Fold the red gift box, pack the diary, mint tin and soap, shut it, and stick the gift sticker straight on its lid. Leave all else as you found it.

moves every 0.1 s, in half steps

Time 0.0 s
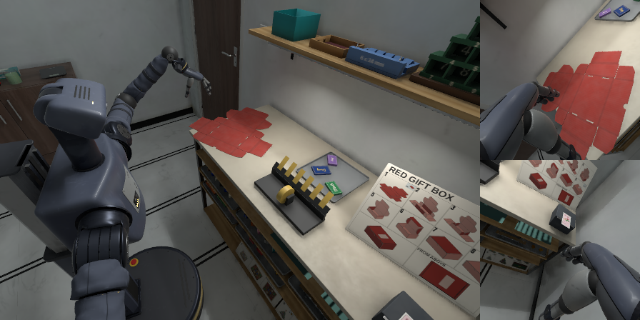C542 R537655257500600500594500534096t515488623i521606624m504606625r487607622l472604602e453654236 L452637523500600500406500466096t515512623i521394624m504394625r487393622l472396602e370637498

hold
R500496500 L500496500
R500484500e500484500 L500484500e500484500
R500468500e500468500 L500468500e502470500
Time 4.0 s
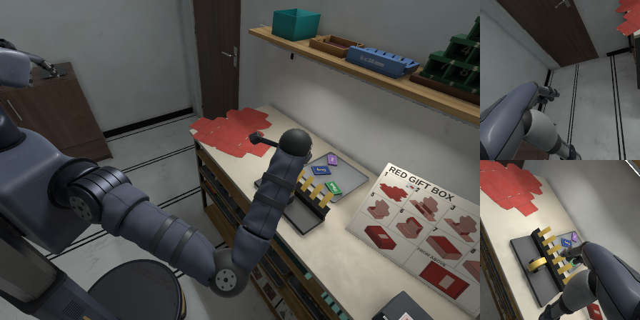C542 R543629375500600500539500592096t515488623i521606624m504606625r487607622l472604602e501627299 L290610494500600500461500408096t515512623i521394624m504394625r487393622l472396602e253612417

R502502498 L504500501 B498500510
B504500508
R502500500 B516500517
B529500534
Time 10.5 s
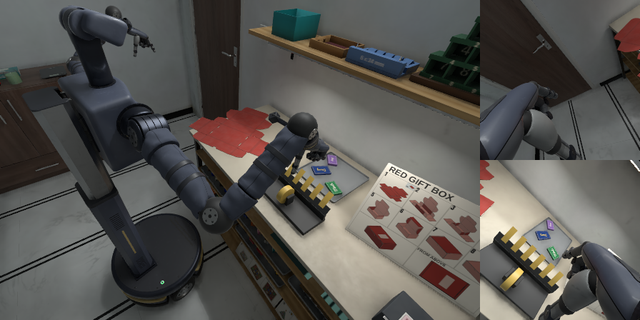C542 R560629389500600500571500571072t515488623i515605624m506544577r490539570l478539561e492627335 L369610594500600500429500429072t515512623i515394624m506457574r490460567l479461559e305611536

Rr501500498
Rl501500499e506516513
Rr500500498e511526523
Rr500501498e514530528
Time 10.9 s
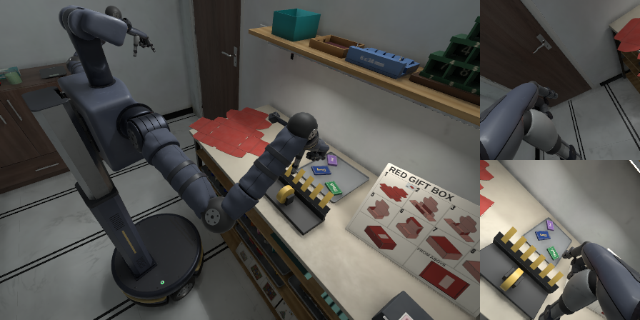C542 R560629389500600500571500571072t515488623i515606624m506543574r490539568l479539560e493630337 L369611594500600500429500429072t515512623i515394624m506457574r490460567l479461559e305611536

Re515530530
Re515528532
Re513528534
Re513522530
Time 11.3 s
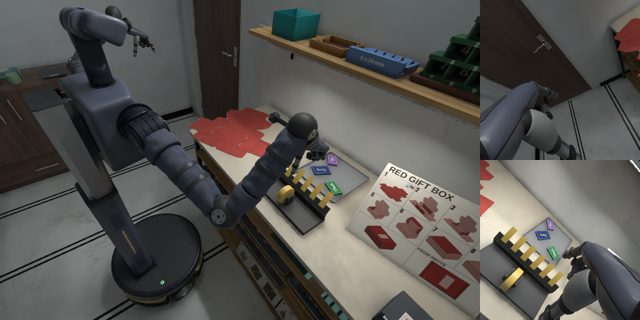C542 R560629389500600500571500571072t515488623i515606624m506543574r490540567l479539560e496637344 L369610594500600500429500429072t515512623i515394624m506457574r490460567l479461559e305611536

hold
hold
hold
R493520546498492500500t500506502i500494502e496488488 L546528485498492500500t500494502i500506502e509506507
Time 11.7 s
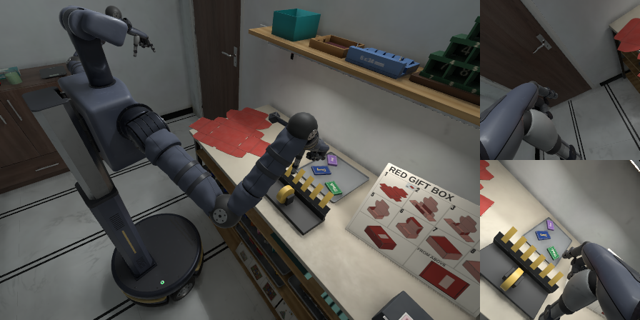C542 R560629390500600500570500571072t515488623i515605624m506543574r490540567l479539560e497638346 L370611594500600500430500429072t515512623i515395624m506457574r490460567l479461559e305611536

R487540593498486500500t500512501i500489501e501486490 L593556470496484503500t500488501i500511501e531522518
R487552615496484503500i500488501e511488504 L616570465496482503500i500512501
R489552617498482502500t500510499i500489496 L616568467496482503500t500490499i500511496
R487548615498482500500t500509495i500488489 L614568465496482503500t500491495i500512489
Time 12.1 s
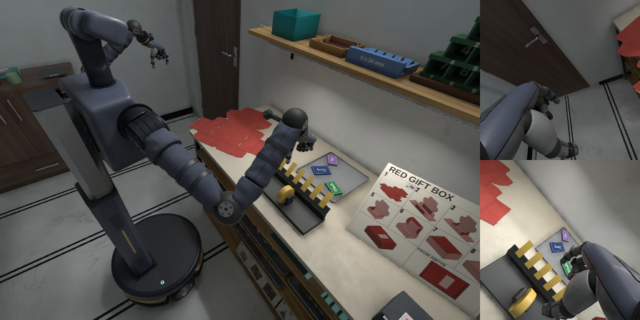C542 R557640414499600496561504579049t515502624i516589623m506543574r490540567l479539560e499635346 L393625586498600497440496420049t515498624i516411623m506457574r490460567l479461559e316619542

R483546616498482500500t500511489i500487483 L612568463496482501500t500489489i500513483
R483544616498482502500t501512484i501490487e530520566 L610568463496482501500t501488484i501510487
R485544617500482502500t500508488i500497493e529534585 L610570465496482503500t500492488i500503493
R487544619500482502500t500505492i500499498e524538592 L610572465496482503500t500495492i500501498
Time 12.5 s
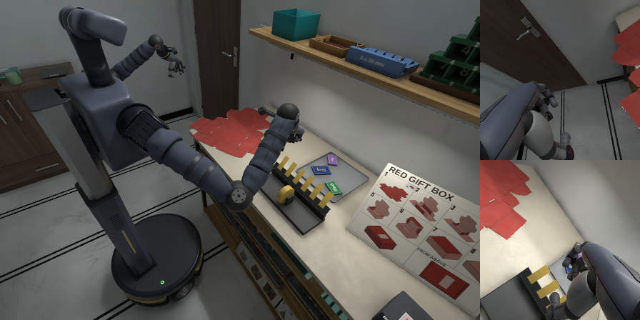C542 R553649438498600494550506586030t516516608i516577608m506543574r490540567l479539560e505638359 L417640578497600493452493413030t516484608i516423608m506457574r490460567l479461559e336630547

R485544617498482500500t499503498i500498499r500500499 L610574465496482503500t499497498i500502499r500500499
R483540618498482500500t500507499i501493498m500500497r500500497l500500498 L608572464496482503500t500493499i501507498m500500497r500500497l500500498
R483538618498482500500t500500499i500499500m500501500r499500500l500500499 L606572464496482501500t500500499i500501500m500499500r500500499l500501500
R485536617498482500500i500502500m500500501r500500501l500500501e504522607 L606574464496484501500i500498500m500500501l500500501
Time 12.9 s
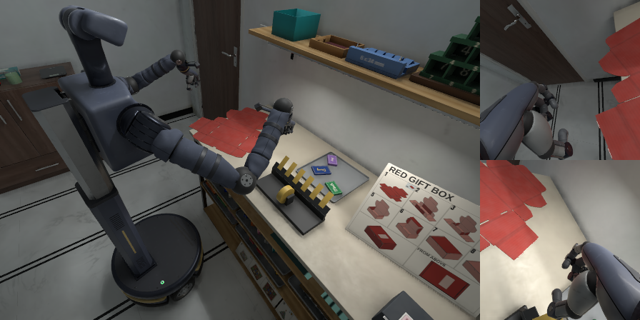C542 R550658463498600491538509592024t516519606i517574607m506544573r490540565l479539559e509643380 L440656571497599490464489407024t516481606i517426607m506456573r490460565l479461559e357639547

R485534617498484500500t500497500r500500501l500500501e498516607 L606576466496484503500t500503500
R483534618498482500500t500499500 L606576466496482503500t500501500
R483534618498482500500 L598576467498484500500
R483532618498482500500 L561578477498490500500
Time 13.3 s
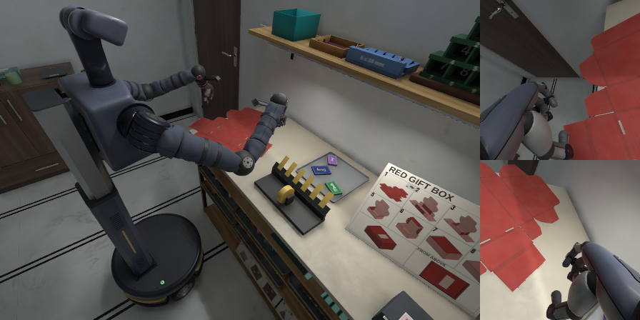C542 R548665485498599489527511596027t516517606i516576607m506543574r490540566l479539560e508644403 L460670564496599487474486404027t516483606i516424607m506457574r490460566l479461560e378645540

R483530618498482500500 L519580491500496500500
R481528618498482500500 L496582501
R482532612498484500500 L494582501
R490550570498490500500 L498582498
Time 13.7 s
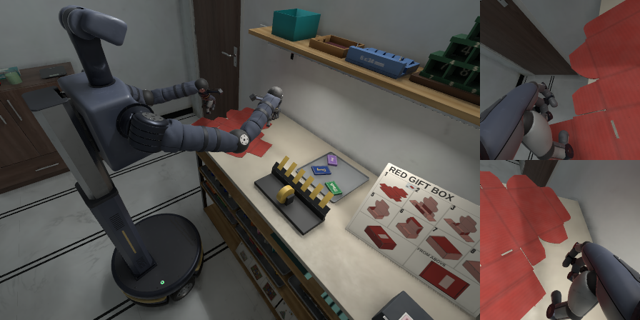C542 R543672512498599486513514598027t516517606i516576607m506543574r490540566l479539560e504638427 L462690563496599486476486404027t516483606i516424607m506457574r490460566l479461560e379652536

R499572522 L500576498
R503584495 L499546496
R501584492
R497580496
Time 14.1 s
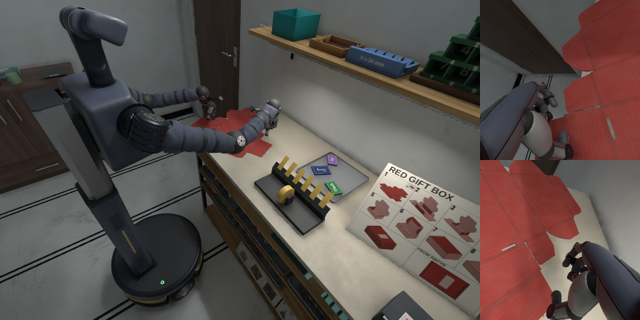C542 R544690512498599485512515598028t516517606i516576607m506543574r490540566l479539560e500641430 L462698562496599487476486404027t516483606i516424607m506457574r490460566l479461560e377656533

R498574498 L498500502
R498548500
hold
R502500498
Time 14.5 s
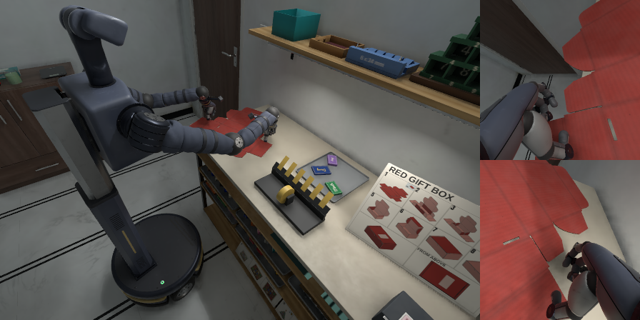C542 R543698512498599486512514598028t516517606i516576607m506543574r490540566l479539560e498644431 L462698563496599487476486404027t516483606i516424607m506457574r490460566l479461560e377656534

hold
hold
hold
R503508493 L503508493
R504516485 L506516487
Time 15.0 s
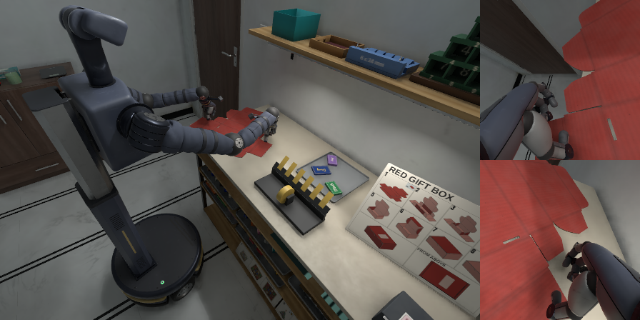C542 R544698512498599486512514598028t516517606i516576607m506543574r490540566l479539560e498644430 L462698562497599487476486404027t516483606i516424607m506457574r490460566l479461560e378656533

R504520487 L504520489
R501518496 L501516496
R498516502 L498512500
R498514502 L498508502
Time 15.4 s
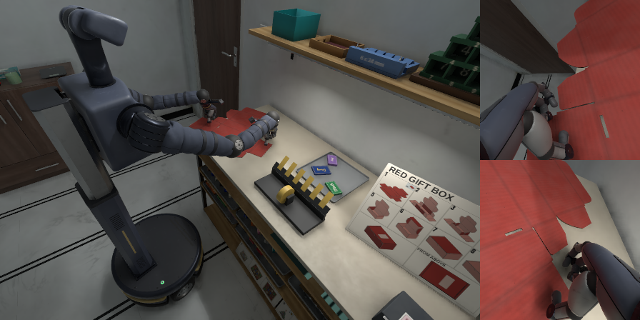C542 R544702510498599486512514598028t516517606i516576607m506543574r490540566l479539560e498646430 L463702561496599487476486404027t516483606i516424607m506457574r490460566l479461560e378657532

R500508500
R500506498i500501501
hold
R500506498i499501502
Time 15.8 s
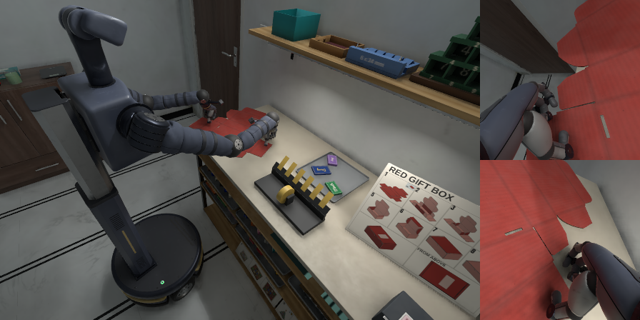C542 R544703510498599486512514598027t516517606i517576606m506543574r490540566l479539560e498646430 L463702561496599487476486404027t516483606i516424607m506457574r490460566l479461560e378657532

L500502500
hold
Ri499502502
hold
R499506496i499503502
R499502496 L500506500
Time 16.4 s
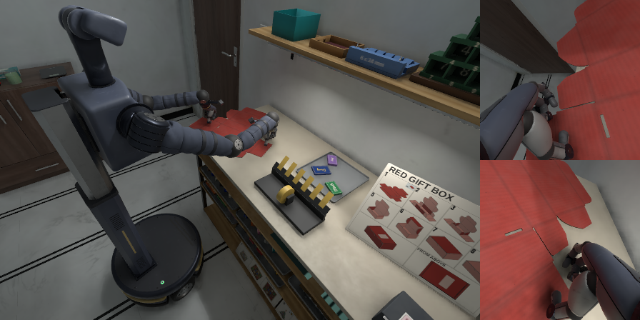C542 R544703510498599487512513598027t516517606i516575607m506543574r490540566l479539560e498646430 L462703561497599487476486404027t516483606i516424607m506457574r490460566l479461560e378658532

R499502494 L499506496
R497502492 L497504494
R495502491 L497500492
R494504489i500501500 L495500491
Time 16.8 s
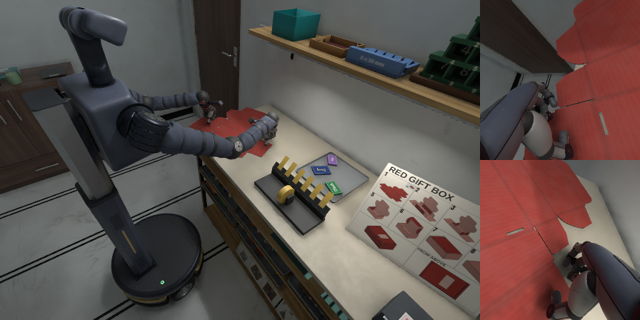C542 R544702509499599486512514598028t516517606i516578609m506543574r490540566l479539560e498647428 L462703560497599487476486404027t516483606i516424607m506457574r490460566l479461560e377658532

R491504477500504500500 L496500488500504500500
R483504456500510500500i500499500 L500500486500510500500
R479504440498514500500 L506500483500514500500
R476504437498516502500 L507498481500516500500i500500501
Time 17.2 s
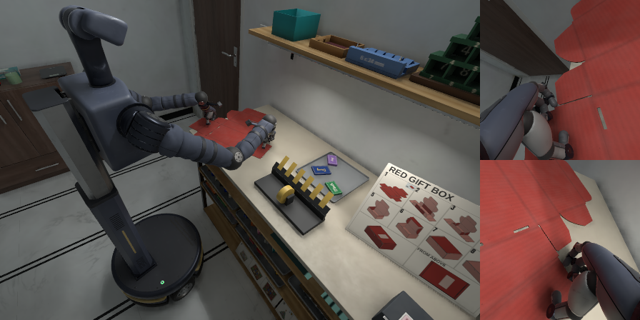C542 R541702502498599487518513597028t516517606i516578608m506543574r490540566l479539560e498654417 L462703557496599487470486406028t516483606i516423607m506457574r490460566l479461560e376659531

R475504439498516502500i500499500 L510498482500516500500
R475504441498516500500i500499500 L510498484500516500500
R475504441498516500500i500498500 L512498482500516500500
R475502441498516502500 L515500476498516498500i500503499
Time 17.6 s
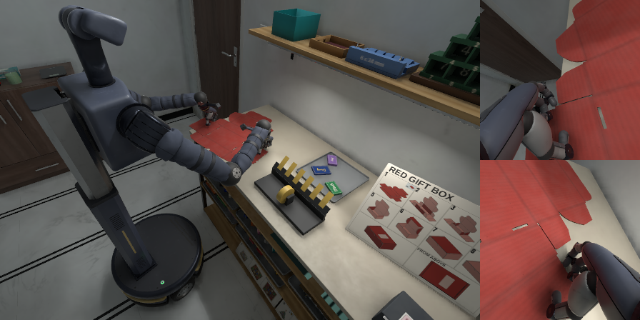C542 R536703491497599487528513595028t516517606i516577608m506543574r490540566l479539560e497661402 L462703555494599488461487409029t516483606i516421608m506457574r490460566l479461560e375659532

R475502439500516502500e494514432 L520500469498518498500
R477502439500516502500 L527500464498520498500i501507499
R477504441498516502500i500500499 L532500459498522498500i502510498
R477504441498516502500 L537502452498526498500i502512498
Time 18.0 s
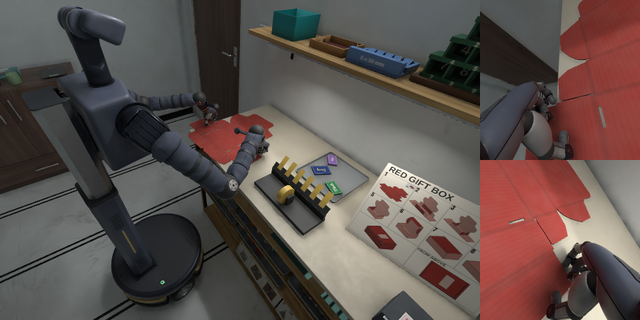C542 R528702478495599487540514590027t516517606i516576608m506543574r490540566l479539560e495664388 L462703554492599489454487412032t516483606i514415609m506457574r490460566l479461560e374659532

R479504440500516502500 L544502445495528497500i503515497
R479504440500514502500 L551502436493530497500i503517496
R487506451500512502500 L555502431493530497500i504519495
R500506472 Li504522494
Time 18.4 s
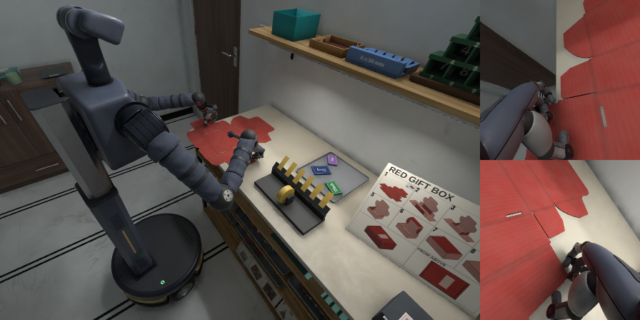C542 R522702468494599488550514586027t516517606i516576607m506543574r490540566l479539560e491665377 L461703554491599491449488415033t516483606i514412609m506457574r490460566l479461560e374659532

R512498488 L559494435i505524493
R518484495 L562480438i505526492
R506466497502494502500 L554456425495528493500i505527491
R482450499502484502500 L532430402498532488500i506528489
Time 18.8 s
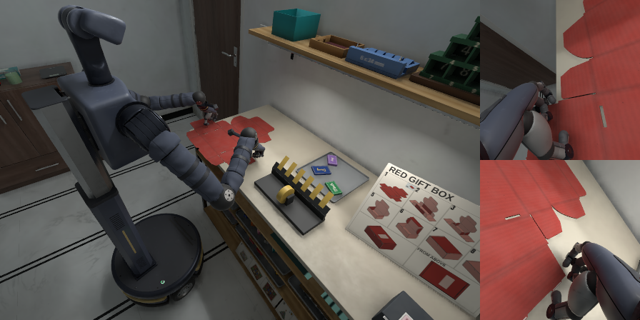C542 R522698469494599487549514586027t516517606i516576607m506543574r490540566l479539560e493664377 L461701553489599490449486415034t516483606i513410612m506457574r490460566l479461560e374658532

R461454510504470501500 L515418368509540476500i507532486e462504506
R450476528506456501500 L481442359524544470500i502512494e429516498
R438492560508446499500 L451482374527542466500i498490504e403530488
R430498585506442499500 L443500387527540462500i497486506e402532478
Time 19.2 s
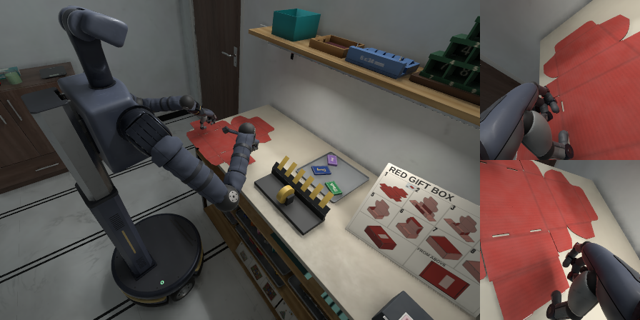C542 R513692473497599490523510597027t516517606i516576607m506543574r490540566l479539560e494663381 L461690524508600504427508432021t516483606i518436602m506457574r490460566l479461560e364662531

R433502583506442499500 L448502384528538459500i498488505e407528471
R443502567506444501500 L459498371531538461500e416528464
R445502555508444501500 L463512374527534466500i499497502e423526459
R444502557508444501500 L461548399520528473500
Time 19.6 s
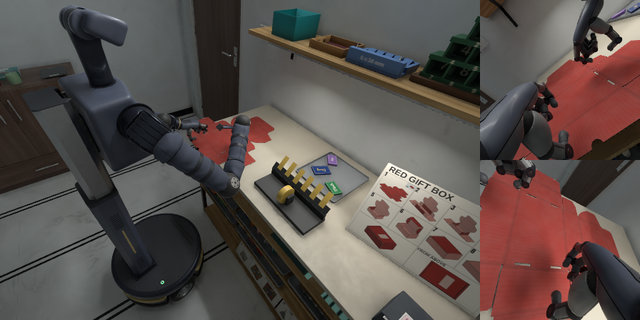C542 R500692489500600494480506598027t516517606i516576607m506543574r490540566l479539560e495663394 L453690500537591518420541457027t516483606i516424607m506457574r490460566l479461560e346668524

R455502549506458499500 L468558434512518482500
R478500526502480500500 L481534470505510491500
R497500505
L502500498
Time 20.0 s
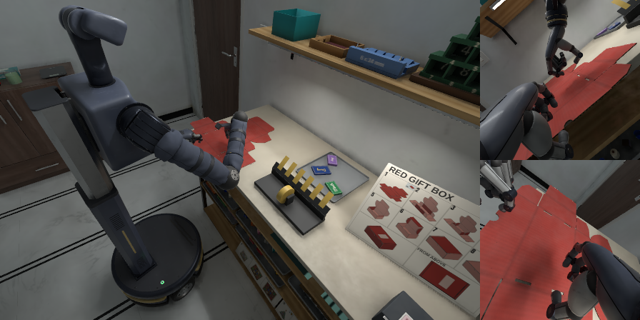C542 R494692496502600496461504592027t516517606i516576607m506543574r490540566l479539560e495663401 L448697492546586519420550467027t516483606i516424608m506457574r490460566l479461560e338670519

L502500498
hold
R497502507t499496504i499504504 L497502507
R487508534t499491511i499512516 L489514536500498500500
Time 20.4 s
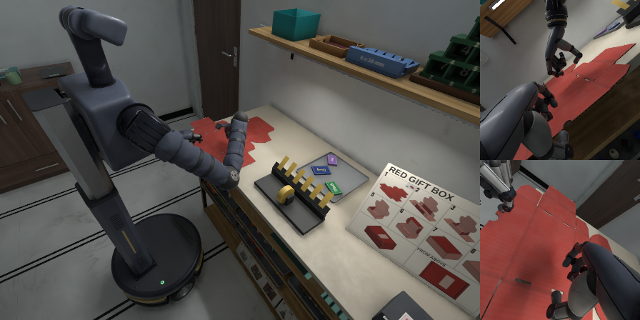C542 R494693496502600496462504592029t516517607i516577608m506543574r490540566l479539560e495663401 L448698492546587519420550467027t516483606i516424608m506457574r490460566l479461560e338670519

R475512562500498500500t499485516i499518517 L481528563
R479514552t499476512i500523509 L486532555
R491514524t501480506 L498528527
R500516500i501508499 L512518510e511502504
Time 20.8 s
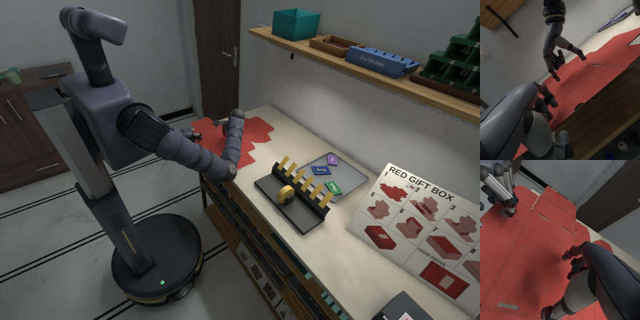C542 R490695506502600496461505592061t515496624i515601624m506543574r490540566l479539560e493663410 L446703502546587519420550466027t516483606i516424608m506457574r490460566l479461560e333666522

R501520494t500496499 L522508509e520502509
R502524498i500501500 L525502517
R500522502 L523500519
R498518502 L516492514
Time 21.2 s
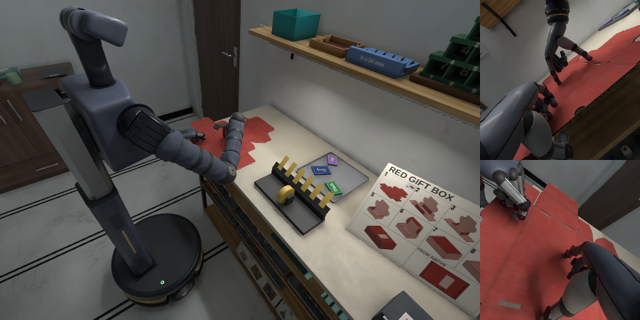C542 R491699506501600497461503592071t515488623i515605624m506543574r490540566l479539560e492664409 L451705505546587520420550466027t516483606i516424608m506457574r490460566l479461560e337666524

R500522498 L507486503
R500522498 L504476501
L507468505498500502500
R500520500i501501500 L512464510497500507500
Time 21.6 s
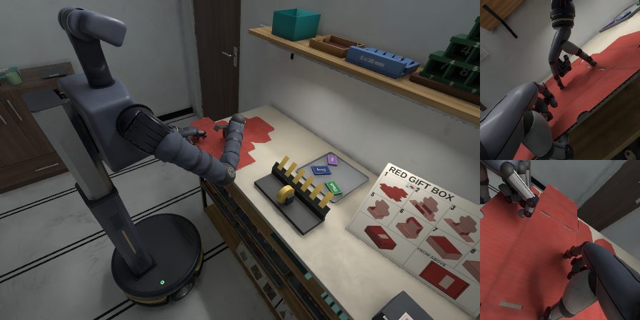C542 R490699505501600500461501592072t515488623i515605623m506543574r490540566l479539560e491665408 L452700505546587520420550466028t516483607i516424608m506457574r490460566l479461560e338665525

L516460514494500513500
L525460517491500520500
L532462522491500522500t500498499
Ri502500500 L533468532489500524500e558468540
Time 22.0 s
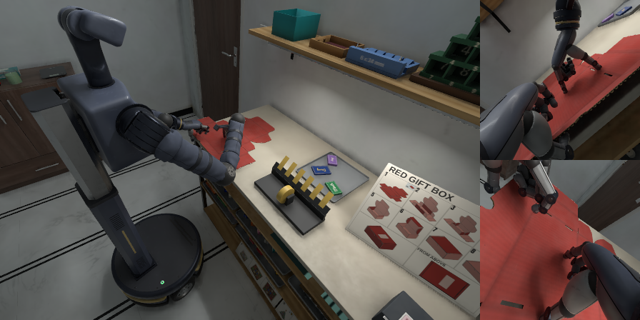C542 R490699506501600499461501592072t515488623i514606623m506543574r490540566l479539560e491665409 L455693508535592515415538464029t516484607i516424608m506457574r490460566l479461560e346662531

R500522498t501500500i503500500 L534474539490500526500e558462540
Ri503498501 L535482547490500526500t500497498e556462534
Rt500499499i504497501 L536488551489500524500e549466529
Ri504494502 L535496556e535474519
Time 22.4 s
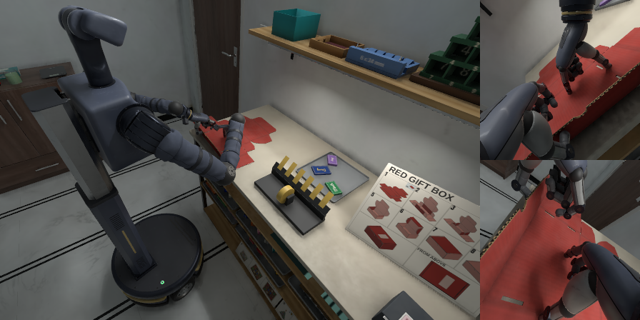C542 R491700506501600499462502592072t516489623i513608622m506543574r490540566l479539560e491665409 L461690515520598509410522462028t517483607i516424608m506457574r490460566l479461560e357655538

Ri505492503 L534504554t498498498e522482511
Rt500500499i506490504 L533514546
Rt499502500i505488504 L529520534t497499499
Rt499504501i506486505 L519516521
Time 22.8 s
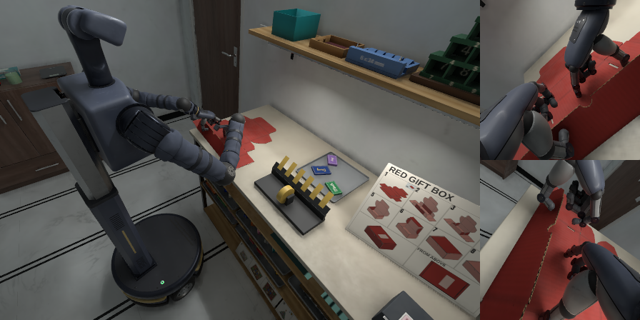C542 R491700506501600499462501592073t516488622i514608622m506543574r490540566l479539560e491665409 L468691525516598507409518462026t517481606i516424608m506457574r490460566l479461560e361653539

Ri506484505
Ri506483505
Lt498501500
Rt499503501
Ri504485504 Lt499501500
L501506504
Lt500501500
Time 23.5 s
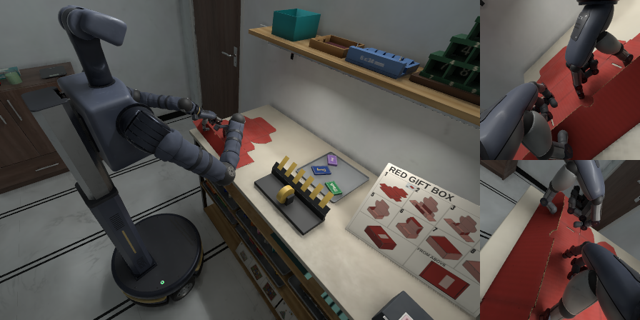C542 R491699506501600500462501592070t516489623i516606623m506543574r490540566l479539560e491665409 L469692525517598507409518462027t515482606i516424608m506457574r490460566l479461560e362653539

Rt499503501
hold
Rt498504501
Rt498503500 Lt500501500
Ri503486504
Lt501501500
Rt499503501
Rt499503501
L502504502
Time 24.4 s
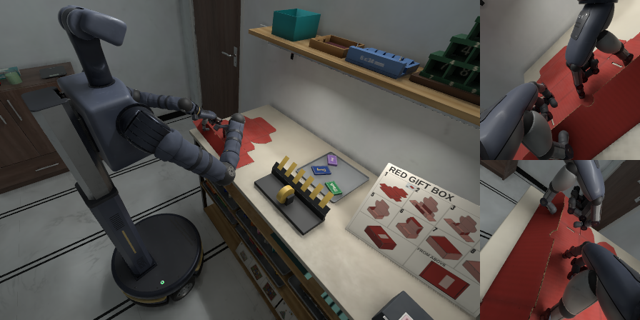C542 R490699506501600500462501592070t515490623i516605624m506543574r490540566l479539560e491665409 L469692526517598507409518462028t516483606i516424608m506457574r490460566l479461560e362653539

hold
hold
Rt500502500
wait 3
L465488495499508504500
Ri502486504 L428478490497516509500
